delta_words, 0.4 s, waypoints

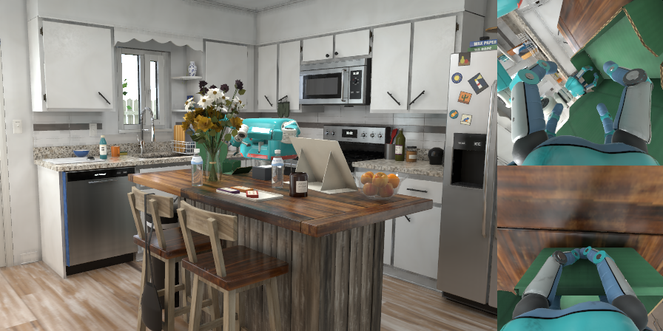R -280 378 3115, -1 100 1, 100 1 -7, 11, tips 0 -4 123, 5 0 123, 0 20 119, -20 0 119. L -118 246 2993, -39 55 73, 49 80 -34, 88, tips 0 51 123, 50 0 123, 0 -50 123, -50 0 123. Base. Camera 1340, 0 12 99, 100 0 0

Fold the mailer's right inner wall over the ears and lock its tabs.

R right 0 tipaway 0 close 11t500527478i466500469m501485492r512501494 L right 1 up 2 away 16 tipnear 23 cw 14 tipleft 4t500500500i500500500m500500500r500500500 B500500500
